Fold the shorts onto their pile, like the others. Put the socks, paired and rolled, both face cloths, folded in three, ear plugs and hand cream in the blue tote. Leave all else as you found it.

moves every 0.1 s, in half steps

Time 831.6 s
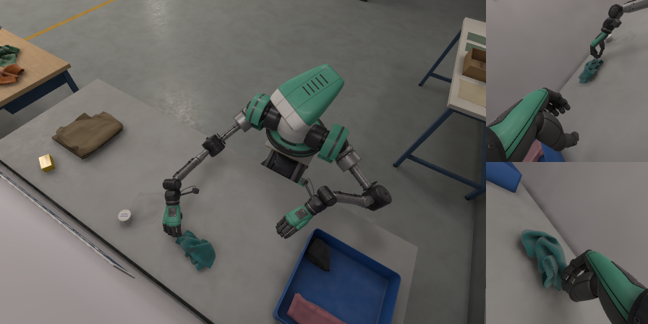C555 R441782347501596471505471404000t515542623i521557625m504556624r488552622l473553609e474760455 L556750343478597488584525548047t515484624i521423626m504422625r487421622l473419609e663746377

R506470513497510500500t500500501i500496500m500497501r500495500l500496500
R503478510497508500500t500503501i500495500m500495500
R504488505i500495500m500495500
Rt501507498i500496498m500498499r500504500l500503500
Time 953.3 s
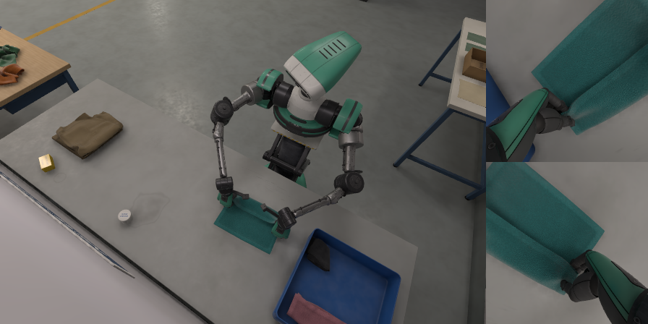C555 R503782392535572560464570438000t516543622i521558625m504555624r487553622l473555610e486704459 L559782360535572560536430562000t517458626i523445627m504453625r487453621l472451610e627730385

R499498498486500509500t500505498i500495499m500499500r500501500l500501500 L500498500486500509500t498500498i498503498m500494500r500493500l500495500
R499498498482500513500t499499500i500498500m500501500r500504500l500504500 L500498500481500511500t498504499i499499499r500495500l499491501e537498497
R499498498478500514500t499490502i500503501m500506501r500508500l499508500 L499498498479500512500t498502498i499503498m500493500r500495500l500495500
R497500500476500512500t499493502i500500501m500503501r500505500l500505500 L499498498478500514500t498502499i500503498m500494501l500499499
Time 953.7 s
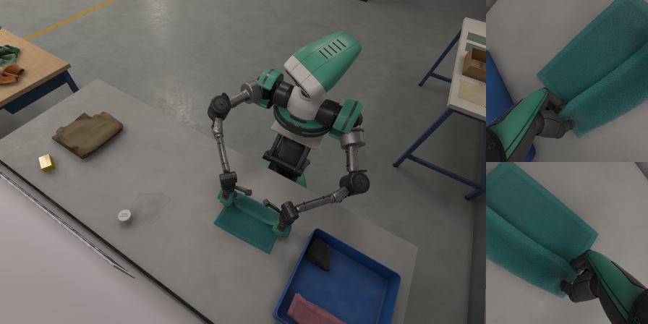C555 R503782391529581551459558430002t516540623i521558625m504557625r487557622l473559610e482701464 L558782359529581550541442570000t516461625i521444626m504447625r487447622l472443610e634730385

R497502500478502514500t499488501i500506500m500507500r500508500l500507500e484478524 L499500498478500514500t498505499i500499498m500491500r500494500l500496499
R499502498478502514500t499497500i500501500m500501500r500501500l500501500 L499500498478500514500t499505499i500497499m500496500r500497500
R497500497478500514500t500494500i500505500m500505500r500505500l500505500 L500500497476500512500t499508500i500493500m500495500r500493500l500493500
R497500497478500514500t500499500i500501500m500501500r500501500l500501500 L500500497475500513500t500503500i500495501m500498500r500496500l500496500
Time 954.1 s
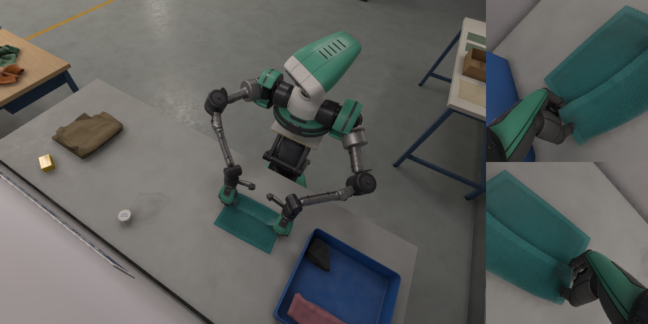C555 R502783390520591536454541421015t515532624i521562626m504562625r487562622l472564610e479697469 L558783358521591535546459579011t514467624i521441624m504440625r487442622l472439609e641731385

R499502498476500515500t500494500i500506500m500506500r500507500l500507500 L499502498476500515500t501506501i500492501m500493500r500491500l500492500
R499502498473500515500t500499500i500501500m500501500r500501500l500501500 L499502498476500515500t501502501i500496501m500497500r500497500l500497500
R497502497475500513500t500494500i500506500m500505500r500505500l500505500e491488518 L497502497478500514500t501506500i500494500m500494500r500493500l500493500
R497504497478502514500t500499500i500501500m500501500r500500499l500500499 L497502497478500514500t500502500i500498500m500498500r500498500l500499500
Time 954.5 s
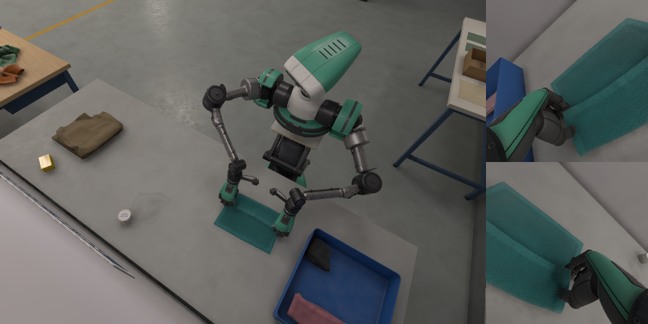C555 R501784389510598518451521415024t515528624i521566626m504566625r487567622l473569610e477695473 L557784357511598518549479584022t515472624i521434626m504435625r487435622l472432609e648732387

R496502495479502512500t500494500i500506500m500506500r500506500l500506500 L497502497479500512500t500505500i500495500m500495500r500494500l500495500
R497502497481500511500t500499500i500501500m500501500r500501500l500501500 L499502498481500511500t500501500i500498500m500498500r500498500l500499500
R497502497484500509500t500494500i500506500m500506500r500506500l500506500 L499500498484500509500t500506500i500494500m500494500r500494500l500494500
R496502498486500509500t500499500i500501500m500501500r500501500l500501500 L500502500486500509500t500501500i500499500m500499500r500499500l500499500
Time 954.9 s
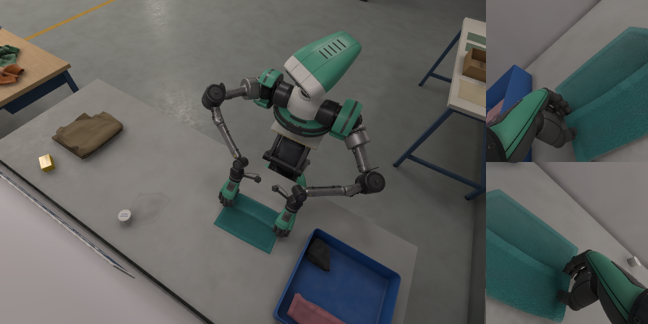C555 R500784387502600504450505414032t515523624i521571626m504571625r487571621l473573609e476695475 L556784356502600504550496586031t515476624i521430625m504430625r487429622l472428609e653733388

R496502498488500507500t500494500i500505500m500506500r500506500l500506500 L500502500488500507500t500506500i500495500m500495500r500495500l500494500e513498502
R499500498490500506500t500499500i500501500m500501500r500501500l500501500 L502500499490500506500t500501500i500499500m500499500r501500500l500499500
R500500497491500505500t500494500i500506500m500505500r500506500l500506500 L499498498491500505500t500506500i500494500m500494500r500494500l500494500
R499500496493500504500t500491500i500509500m500508500r500508500l500506500 L499500498493500504500t500508500i500493500m500493500r500493500l500493500
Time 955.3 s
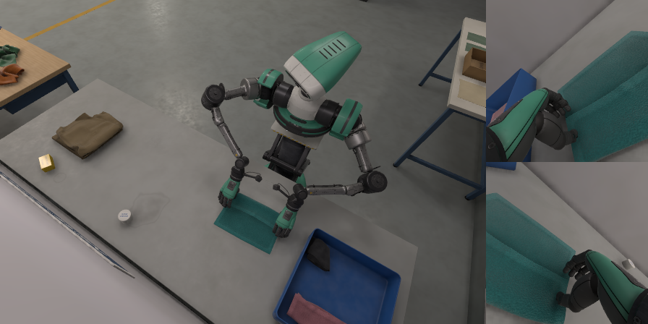C555 R500784386498600496450495414041t514519624i521575626m504575625r487576621l473578610e475696476 L556784355497600496550505586039t515480624i521426625m504426625r488426622l472423609e655733389

R496492495r500508500l500506500 L499492496t500507500i500494500
R495480494l500505500e503482500 L496480493500500500500
R495470491502500499500e504478499 L494470490502500499500
R495468488t501501500i499499500m500499500r500499500l500500499 L494470490502500499500t500499500i500501500m500501500r500501500l500501500
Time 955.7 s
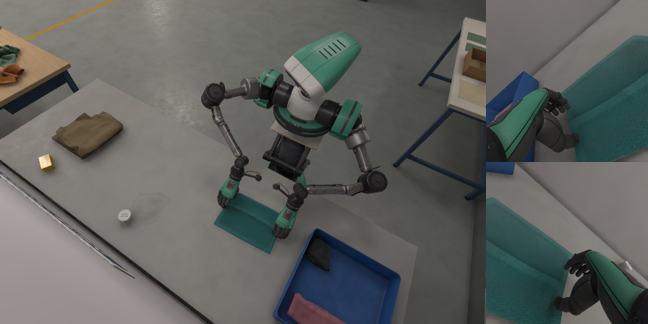C555 R499781385497600495450494414057t514511624i522583626m504583625r487583621l472585610e475694476 L555781353497600494550506586052t515486624i521420625m504420625r487419622l472417609e655732389

R491478484503500500500l500499500 L490480485504500499500t500499500
R488490476503500500500t500502500 L486490480
R486500468503500497500t500503500r500498500l500499500 L480498473502500499500i500501500m500501500l500501500
R481500459503500497500t500507500i500497500m500499500r500497500l500497500 L476500468503500497500t500499500i500501500m500501500r500501500
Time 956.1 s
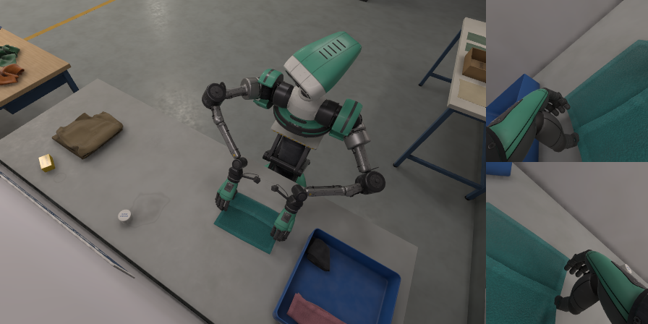C555 R496778380498600497450496413054t515513624i521582626m504582625r487582622l473584609e477693473 L552778349498600496550504586050t515486624i521421625m504421625r487420622l472418609e651732387

R478498453503500497500t500502500m500497500l500498500e517504473 L472500464t500496500i500502500l500501500
R477500451t500504500m500498500r500497500l500497500e521504466 L471500462502498499500t500499500i500501500
R478500453502500499500t500499500r500499500l500500499 L470500465502500499500t500498500i500502500m500501500r500502500l500502500
R481500456502500499500t500502500i500498500r500498500l500497500 L472500466502500499500l500501500
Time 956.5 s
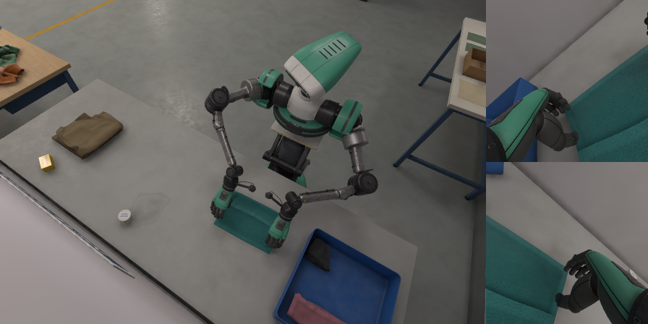C555 R492779370499600499450499413047t515517624i521579626m504579625r487579622l473581609e481695467 L546779342500600499550501586047t515484624i521423626m504422625r487421622l472420609e642732386

R483498462502500499500t500507499i500495499m500498499r500498500 L476498471t500497500i500502500r500502500l500502500
R487500469t500501500i500497500m500497500 L482500479500500500500t501500500i500501500l500501500
R493498482t500504500i500497500m500498500 L490500488500500500500t500501500m500502500
Rt500496500i500501500 L496498495t500501500
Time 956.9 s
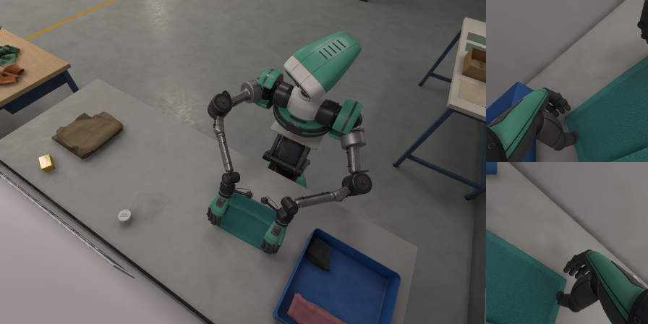C555 R489779363500600500450500413041t515520624i521575626m504577625r487577622l473579609e484697462 L541779337500600500550500586044t515483624i521424626m504423625r487423622l472421609e636731385

Rt500497500m500499500 Lm500501500
R498498501
Rt500499500i500499500r500499500 Lt500499500m500501500r500501500l500501500
R499506498t500503500l500499500 L500506497
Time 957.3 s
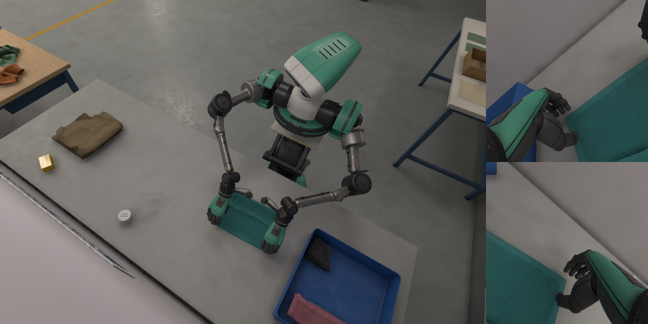C555 R489779363500600500450500413043t515518624i521576625m504576625r487577622l473579609e484697462 L541779337500600500550500587044t515483624i521424626m504424625r487423622l472421609e636731385

R502514499t500500501i501500500l499500500 L500512494502500499500i500501500r500501500
R502522499t500502500i500499500r500499500l500499500 L499518493504500499500t500497500i500502500l500501500
R502526499t500500501i501500500 L498520491504500499500t500499500i500501500r500501500
R502526499t500502499i500499500r500499500l500498500e506508492 L499520493503500497500t500498500i500502500m500501500l500502500
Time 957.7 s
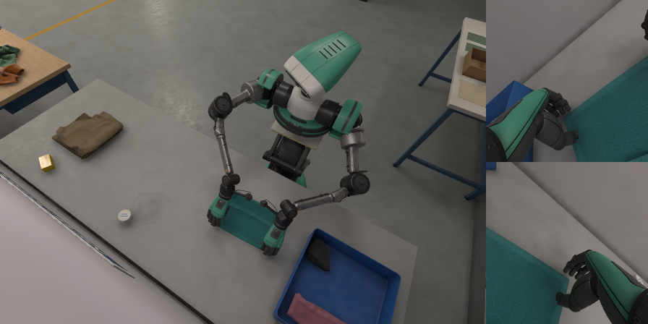C555 R489783363500600500450500413041t515519625i521575625m504576625r487575622l473578609e484700461 L541782335501600502550498586041t515481624i521426626m504425625r487424622l472422609e634732385

R502522499t500507499i500497500m500498500r500499500 L499518496t499500500i500501500l500501500
R500516500t500500499i500499500 L499516498502500499500r500501500e494498500
R500512500t500498500 L500512500
R500510500 L500508500
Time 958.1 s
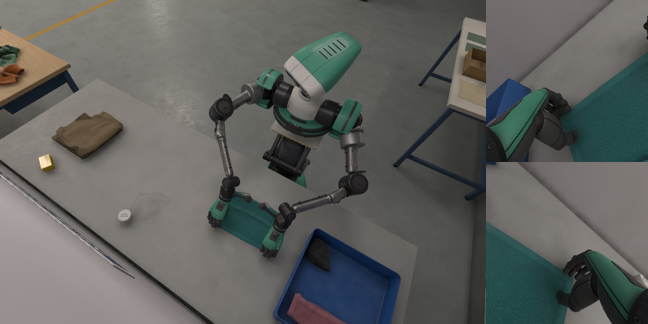C555 R489787363500600500450500413038t515521624i521574625m504574625r487575622l472576609e485701460 L541786334502600503550496586040t515481624i521426626m504426625r487425622l472423609e633732385

R500510500502500499500 L500508500
R500510500 L500508500
R500508500 L500508500502500499500
R501508502 Li500499500
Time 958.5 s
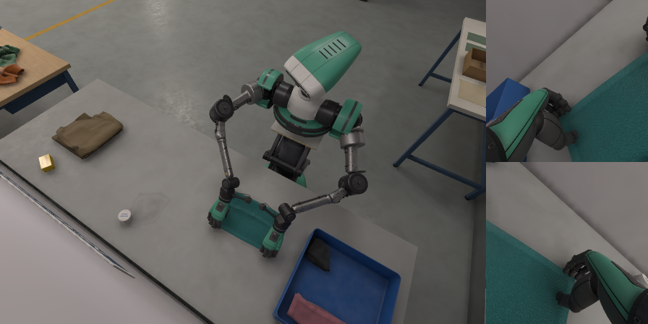C555 R489788362500600500450500413039t515520624i521574625m504574625r487575622l472576609e486703460 L541787334502600503550496586039t515481624i521427625m504426625r487426622l472423609e632733386

L500508500
R500508500t500500501m500500501
L503508500t501500500
hold
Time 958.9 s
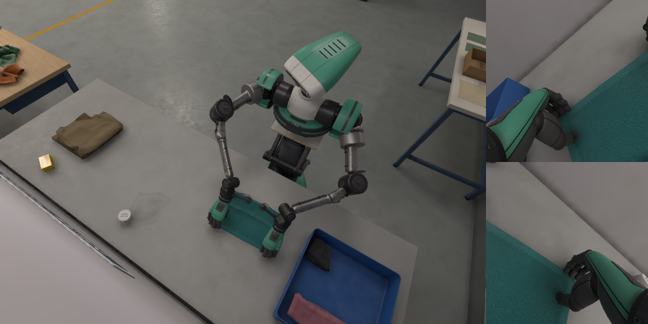C555 R489788362500600500450500413038t515520625i521574625m504573625r487575622l472576609e486703460 L541787334502600503550496586039t515481624i521427625m504426625r487426622l472423609e632733386

Li500499500
Rt500502500i500500501m500499501r500499500l500499500 Lt500499500m500501500r500502500l500501500
R501510502t500504499i500499500m500499500r500494500l500494500 Lt500496499i500501500r500505500l500506500
R503510503t501509498i500496499m500497499r500493500l500494500 L501508502t501489499i500505500m500502500r500505500
R501510504t501515497i500493499m500496499l500495500 L503508503t501484497i500508499m500504499
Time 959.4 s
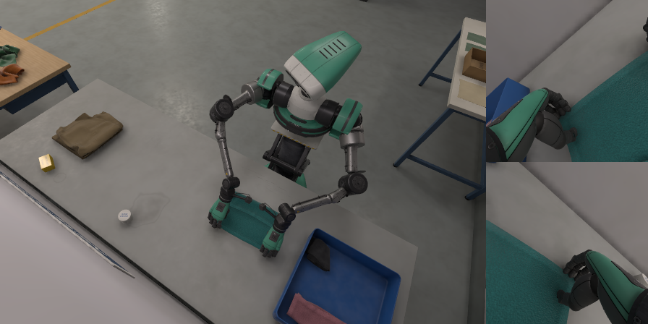C555 R489789363500600500450500413031t515525624i521571625m504571625r487569622l472571609e486703460 L541787334502600503550496586031t516474624i521429625m504428625r487430622l472429609e632733386

R501508504t501517496i500492499m500495499 L504508505t501485496i500509498m500504499r500502500l500502500
R502508506i500493499r500499500l500498500 L504508505t501488497i500508499m500505500r500504500l500503500
R502508506t501508498i500494499m500496500r500497500l500497500 L504506505m500504500l500504500
R501506507t501505499i499495499m500497500l500496500 L505504506500500500500i500504500m500504500r500504500
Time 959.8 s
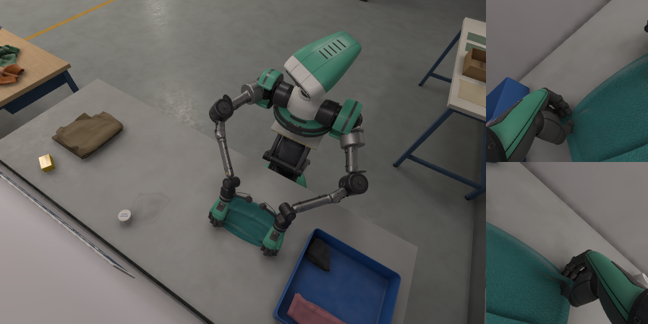C555 R489789363500600500450500413011t516539621i521565624m504566624r487566622l472568609e485703460 L542787335502600503550496586010t517460620i521437624m504434624r488434622l472432609e633733386

R502506509i499495499m500497500r500497500 L505504506t500496500i500504500m500504500r500504500l500504500
R504506507t500504499m500497500r500497500l500497500 L504504505i500504499
R504506507t500505499i500495499 L504504505t500496499i500505499m500504500r500503500l500504500
R502506509i500495499m500497500r500498500l500498500 L505506506t500495499i500505499m500504500r500503500l500504500
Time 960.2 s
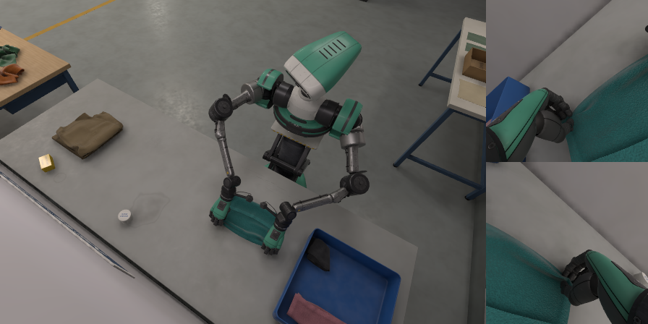C555 R490789364500600500450500413007t516541621i521563624m504563624r487562622l472564609e485702461 L542787336502600503550497586005t517458621i521440624m504437624r488438622l472437609e634733386

R502506509i500495499r500498500 L505504506r500503500
R501506507t500504499i500494499l500498500 L505504506t500494498i500505499m500503499r500503500l500502500
R502506506m500498500r500498500 L505506506i500506499m500503499r500503500l500502500
R502506506t500505499i500494499m500497500l500498500 L504506505t500494498l500502500
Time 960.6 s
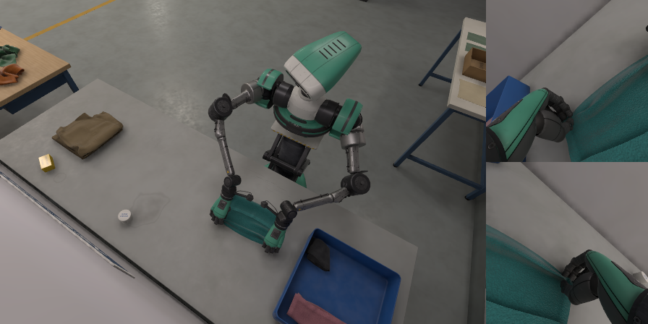C555 R491789365500600500450500413005t516542621i521562624m504562624r487560622l472562609e484702461 L543787337502600503550497586002t517457621i521441624m504439624r488442622l472440609e636734386

R504508507i500494499 L502506506500500500500m500503499
Ri500493498r500499500 L502506506t500494498i499506498m500503500r500501500l500501500
R502508506t500506498m500497499r500498500l500498500 L504506505t500493498m500503500r500501500l500501500
Ri500493498m500496499 L503506503l500501500
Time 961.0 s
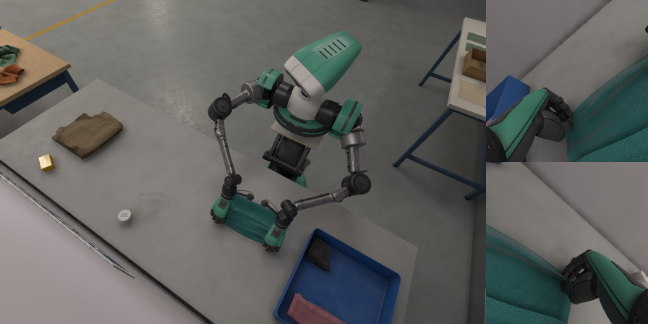C555 R491789366500600500450500413003t517543621i521562624m504561624r488558622l472560609e484702462 L543787338501600502550497586001t517457621i520441624m504441624r488443622l472441609e637734386

R501508504 Li500507498m500503499r500501500l500501500
Lt500493497r500502500l500502500
Ri500493498 Lt500492497i500508498m500504499
R501508504t500506498 L501506502
hold
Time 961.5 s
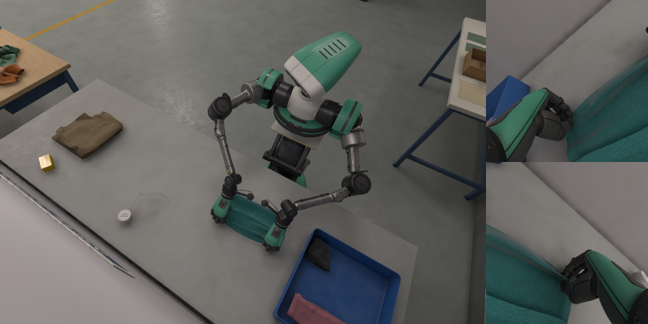C555 R491789366500600500450500413003t517543621i521562625m504561624r488558622l472560609e484701462 L543787338501600502550497586000t517457622i521442625m504442625r488445622l472443609e637734386

Rr500499500 Lm500504499r500501500l500501500
Ri499492498 Lt500491497
R500508503 Li500508498
Rl500499500 Li500508497
Rt500507498 Lt500490496i499509497m500504498r500501500l500501500
Li499509497
hold
Rm501496499 L503506500
Rr500499500
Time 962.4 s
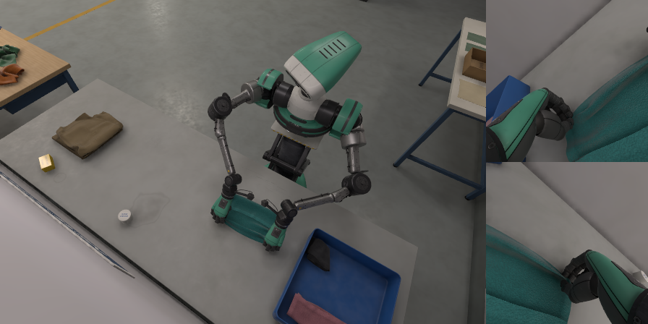C555 R491788366500600500450500413003t517543621i521561625m504560625r488557621l472559609e483701462 L543787338501600502550497586000t517457622i521442625m504443624r488447622l472445609e637734386

hold
Ri500491498l500499500
hold
Rt500508497m500496499
Rr500499500
Rl500499500 L501500502500500500500
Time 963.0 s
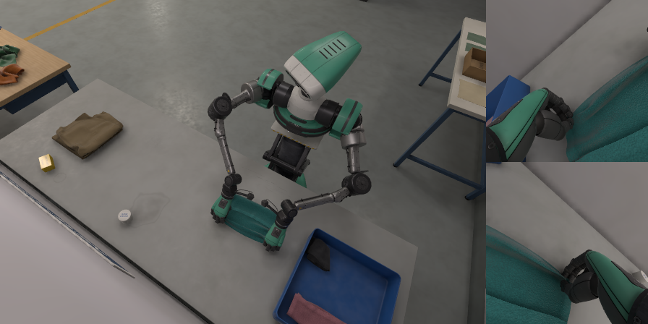C555 R491788366500600500450500413002t517543622i521561625m504559625r488555621l472558609e483701462 L543787339501600503550497586000t517457622i521442625m504443624r488447622l472445609e637734386

L501492502498500501500
L502486499496500501500t500492497i500508497m501503499
Rm500496499 L500484497496500501500
L497486497t500496498i500505498m500501500r500499500l500499500
